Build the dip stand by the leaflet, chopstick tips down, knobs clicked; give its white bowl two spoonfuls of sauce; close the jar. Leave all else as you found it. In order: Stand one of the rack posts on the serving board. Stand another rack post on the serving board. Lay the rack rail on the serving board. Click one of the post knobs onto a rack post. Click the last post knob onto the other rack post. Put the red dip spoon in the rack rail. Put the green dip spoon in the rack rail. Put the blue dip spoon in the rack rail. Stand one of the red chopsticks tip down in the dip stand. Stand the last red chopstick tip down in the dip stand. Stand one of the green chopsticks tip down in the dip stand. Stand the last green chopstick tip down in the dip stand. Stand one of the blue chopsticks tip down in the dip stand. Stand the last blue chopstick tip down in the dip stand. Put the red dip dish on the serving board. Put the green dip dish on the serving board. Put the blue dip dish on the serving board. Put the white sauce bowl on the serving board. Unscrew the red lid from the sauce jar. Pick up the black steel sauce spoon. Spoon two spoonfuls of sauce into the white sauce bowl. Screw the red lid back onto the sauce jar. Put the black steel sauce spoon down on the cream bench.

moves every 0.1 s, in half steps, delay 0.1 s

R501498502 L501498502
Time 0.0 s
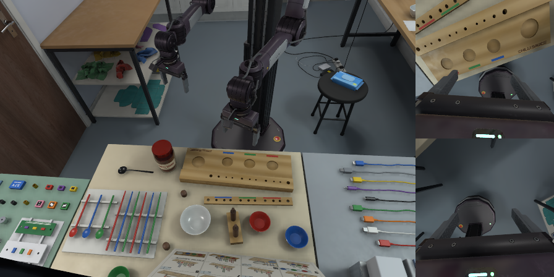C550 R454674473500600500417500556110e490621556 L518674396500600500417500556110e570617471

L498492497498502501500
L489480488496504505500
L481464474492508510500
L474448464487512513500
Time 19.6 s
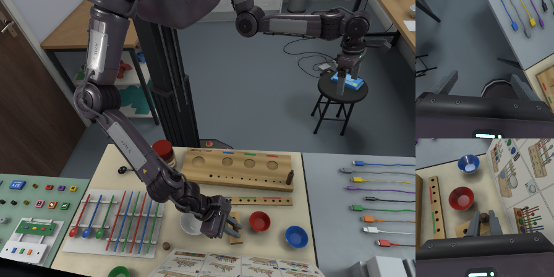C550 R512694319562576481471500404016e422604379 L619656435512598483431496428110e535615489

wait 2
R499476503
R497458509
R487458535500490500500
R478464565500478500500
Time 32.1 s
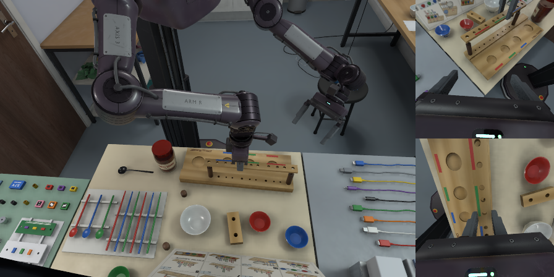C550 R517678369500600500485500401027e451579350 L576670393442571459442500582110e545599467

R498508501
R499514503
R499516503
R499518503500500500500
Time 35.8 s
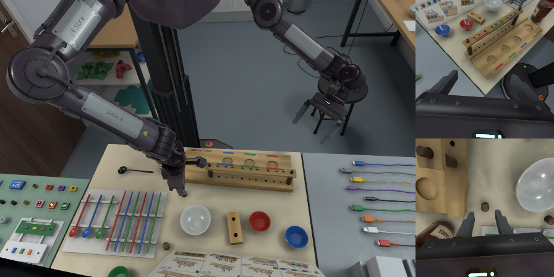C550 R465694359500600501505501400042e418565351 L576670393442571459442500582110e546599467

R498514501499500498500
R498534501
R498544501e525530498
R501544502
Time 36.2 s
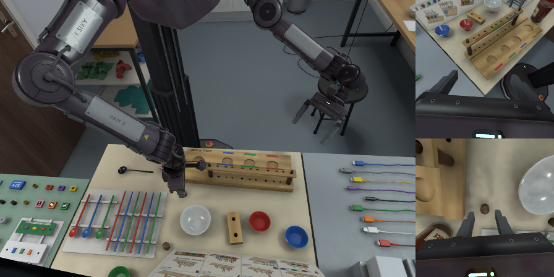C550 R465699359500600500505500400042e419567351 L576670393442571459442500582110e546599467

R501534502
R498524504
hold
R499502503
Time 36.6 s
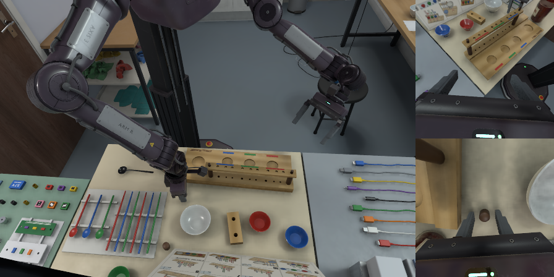C550 R465706359500600500505500400042e423572352 L576670393442571459442500582110e545599466

hold
R501498502500500500460
R501498502500500500460
R501498502500500500460
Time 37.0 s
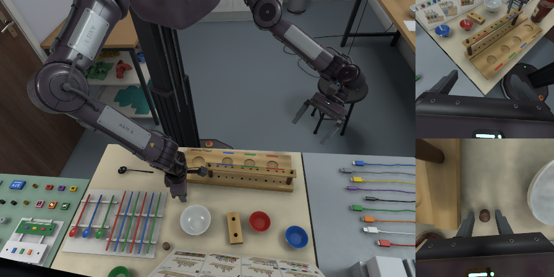C550 R465706359500600500505500400042e423573352 L576670393442571459442500582110e545599466

hold
R499498503498500501471
hold
hold
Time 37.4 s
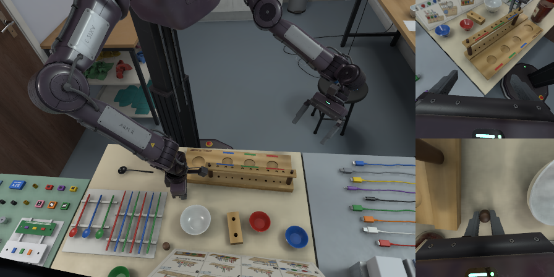C550 R465706359500600500505500400021e423573352 L576670393442571459442500582110e545599467

hold
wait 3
R499478503
R502456503
R513438501500498500500
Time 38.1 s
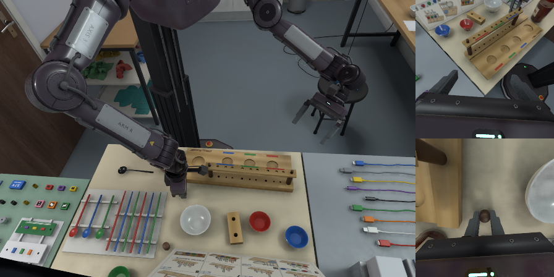C550 R465703359500600500505500400021e423572351 L576670393442571459442500582110e545599467

R524424503500494500500
R535412506500494500500
R542408506500492500500
R553414503500490500500
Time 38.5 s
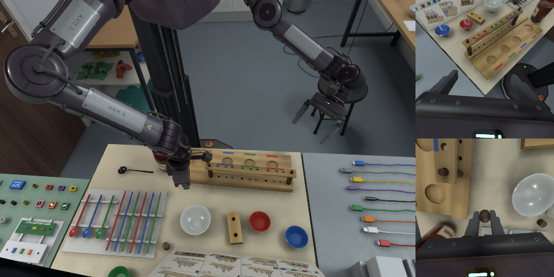C550 R471686359500600500509500400021e418563350 L575670393442571459442500582110e545599467

R564422503500488500500
R580438505500486500500
R591456507501484502500
R598476507501484502500
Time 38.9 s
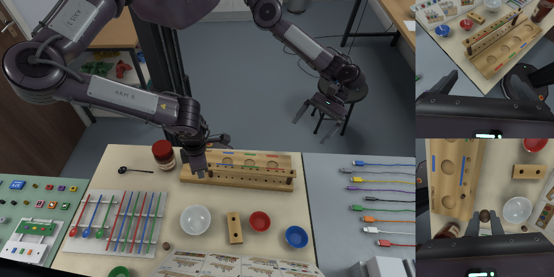C550 R486671359501600500519500402021e421562349 L576670393442571459442500582110e545599467

R603490506500482500500e590542488
R604496508500482500500e597540494
R604498508497482499500e598534500
R601498507497482499500
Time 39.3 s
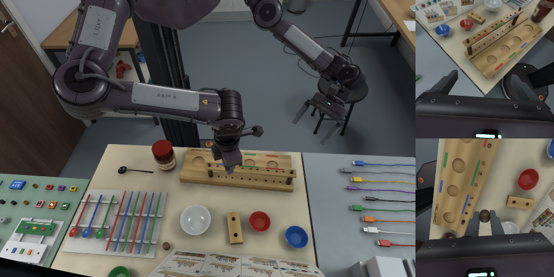C550 R509669360500600501532501405021e439570346 L576670393442571459442500582110e545599467

R601498507499482498500
R603498506500482500500
R603498506500482500500
R601500507499482498500
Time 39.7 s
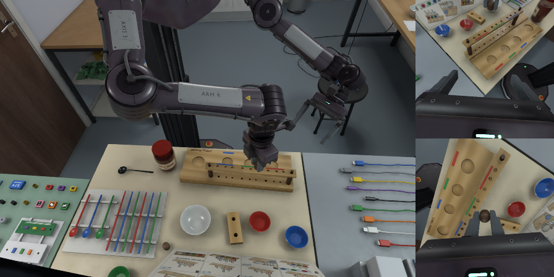C550 R532669361500600500545500411021e460576349 L576670393442571459442500582110e545599467

R601502507499482498500
R595508506497482499500
R583514505497484499500
R549522506
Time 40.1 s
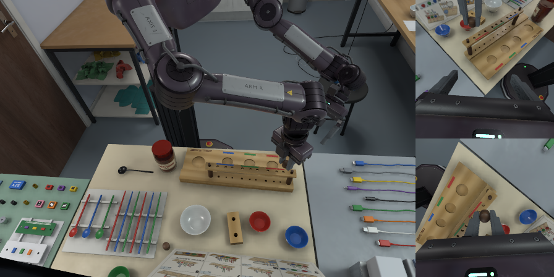C550 R551670362500600500556500417021e482577356 L576670393442571459442500582110e545599467

R518528502499498498500
R498526501
R497516502
R497508502
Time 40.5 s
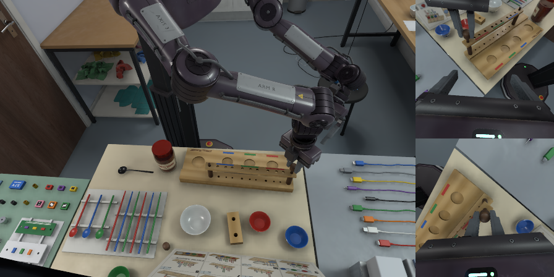C550 R558676362500600500559500419021e489578362 L576670393442571459442500582110e545599467

hold
hold
hold
hold
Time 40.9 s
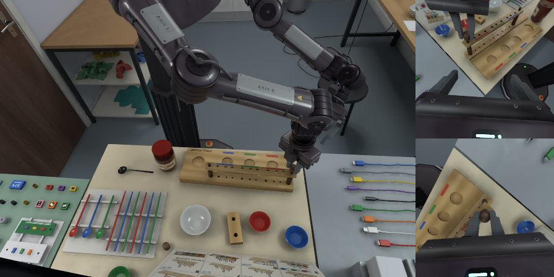C550 R558677362500600500559499419021e489579362 L576670393442571459442500582110e545599467

hold
hold
R497496502
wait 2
R498498504
hold
R498500504
R499502503501500502500
R499508503
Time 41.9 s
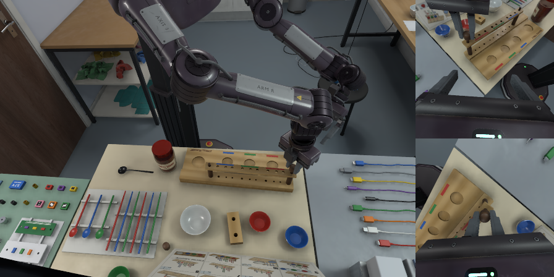C550 R558677362500600500559499419021e489579362 L576670393442571459442500582110e545599467

R499512503
R499516503
R498516504
R497512502
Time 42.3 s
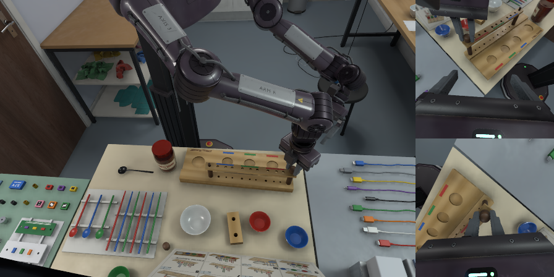C550 R559680362499600500559501419021e491580364 L576670393442571459442500582110e545599467

hold
hold
hold
hold
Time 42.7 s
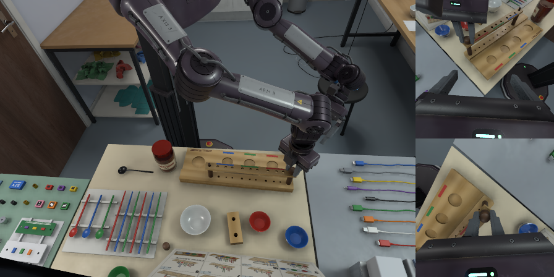C550 R558681362500600500559500419021e491580365 L576670393442571459442500582110e545599467

R497508502
R497514502
R497518502
R495522503
R495522503
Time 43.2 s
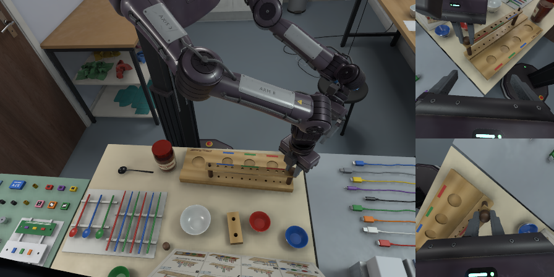C550 R559682362500600500559500419021e492581366 L575670393442571459442500582110e545598467

R494520502
R494516502
R494510502
R494504502
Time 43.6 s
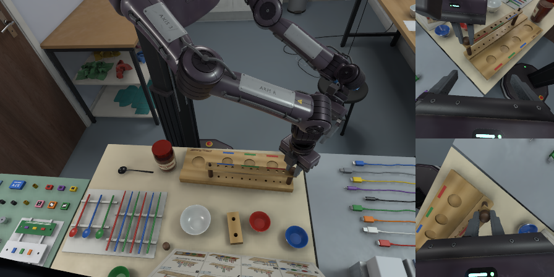C550 R559682362500600500559500419021e492581366 L575670393442571459442500582110e546598467

R494502502
R494500502500500500500
hold
hold
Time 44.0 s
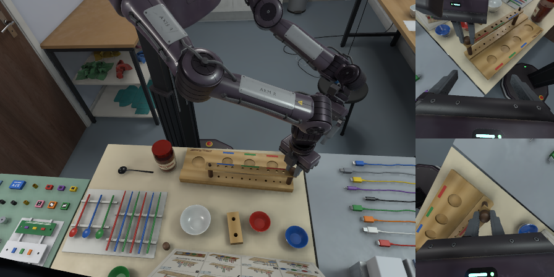C550 R559682362500600501559501419021e491581365 L576670393442571459442500582110e545599467

R495500503500500500513
hold
hold
hold
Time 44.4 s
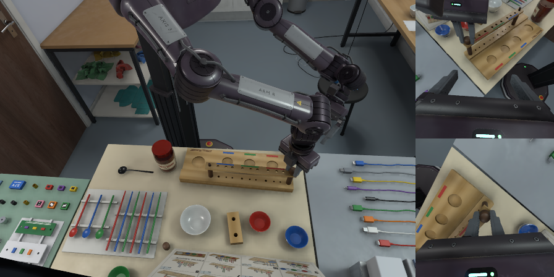C550 R559682362501600501559500419021e491581365 L576670393442571459442500582110e545599467

hold
hold
R497476502
R493458500
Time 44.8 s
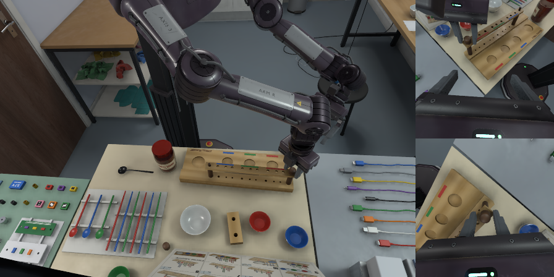C550 R558682362500600501559501419034e491581365 L576670393442571459442500582110e545599467

R473460489499504498500
R446476480501508497508e445488457
R421494468503510493500
R407506461504512492500
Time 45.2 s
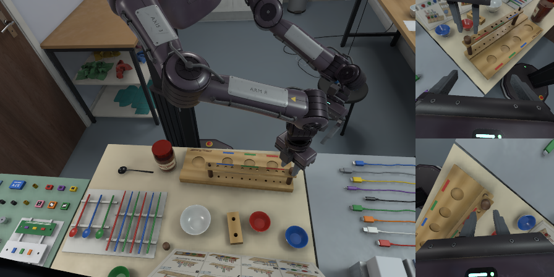C550 R553675360501600500556500417034e482578357 L576670393442571459442500582110e545599466

R399512459504514492500
R401512460503516493500
R404510460503516493500
R405510462503514493500
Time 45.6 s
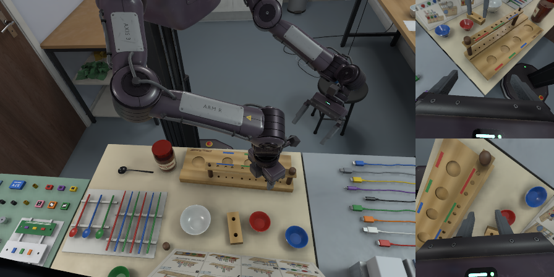C550 R532677350507600502547499412042e459577349 L575670393442571459442500582110e545599466

R404512460503514493500
R401512460502514492500
R401510460502514492500
R403510459503514493500
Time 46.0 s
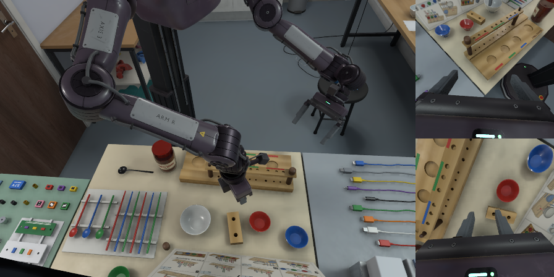C550 R511680341513599503537498407042e438572347 L576670393442571459442500582110e545599466

R406510459504514492500
R404510460503514491500
R403510459502514492500
R403510459502514492500
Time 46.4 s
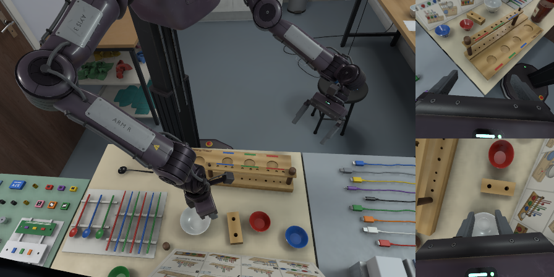C550 R489682331520598504527499404042e422565349 L576670393442571459442500582110e545599466

R403510459503514493500
R401510460503514493500
R401510460502514492500
R404512460502514492500
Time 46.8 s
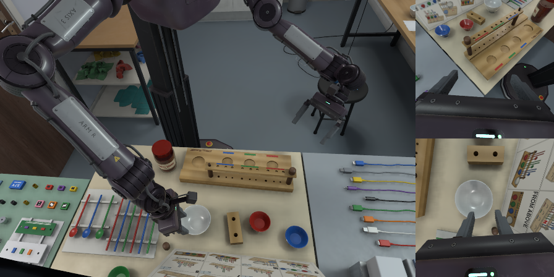C550 R468685322525597504516499401042e414558351 L576670393442571459442500582110e545599467

R422518465501512494500
R442524474501510494500
R471530488501506497500
R493528497
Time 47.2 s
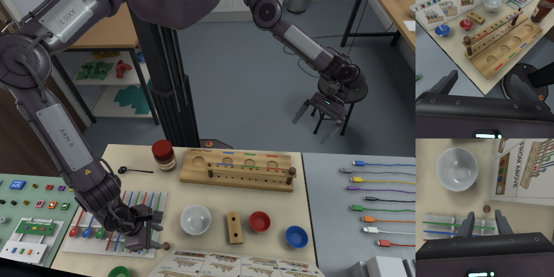C550 R451689314531595503507500400042e413559352 L575670393442571459442500582110e545599467

R504516502
hold
hold
hold
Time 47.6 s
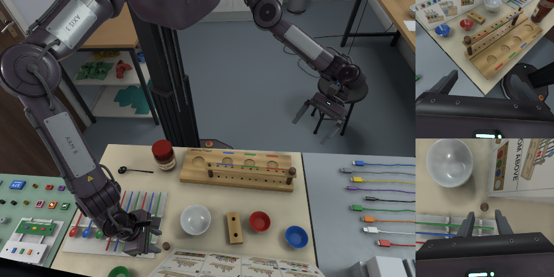C550 R450694313531595502506500400042e414563352 L576670393442571459442500582110e545599467

hold
hold
R502498503
R504498502
hold
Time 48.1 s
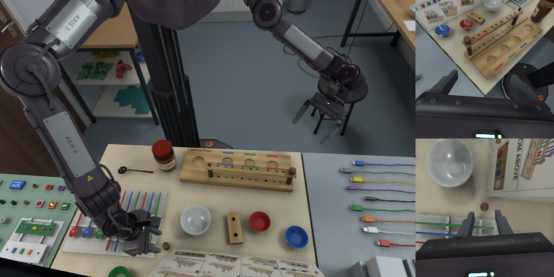C550 R450694313531595502506500400042e414563352 L575670393442571459442500582110e545599467

hold
hold
R505514504500502500500e517516496
R511532505
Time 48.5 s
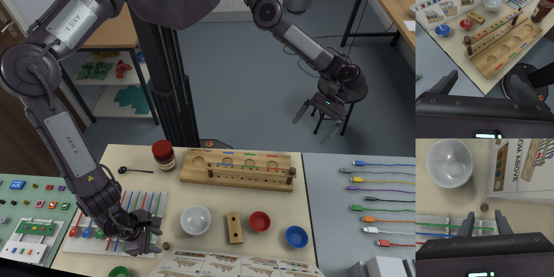C550 R450694313531595502506500400042e414563352 L576670393442571459442500582110e545599467

R515540504
R511542505
R509534503
R505522504
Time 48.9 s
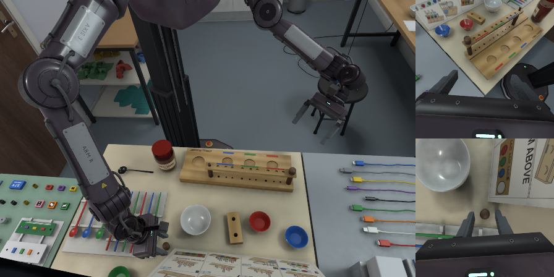C550 R454703313531595502505501400042e419570352 L576670393442571459442500582110e546599467

R502508503
hold
hold
R499498503499500498460
R499498503499500498460
